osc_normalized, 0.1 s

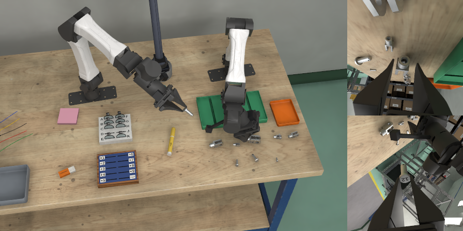R 350 22 189, 56 64 -52, -23 73 65, 18. L 408 248 26, 17 52 -83, -95 32 1, 38. Camera 1292 -172 1394, -60 10 -79, 20 98 -2

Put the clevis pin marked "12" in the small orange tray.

[0.000, 0.000, 0.000, 0.000, 0.000, 0.000, 0.61, 0.010, -0.049, 0.129, -0.103, -0.061, -0.021, -0.02]
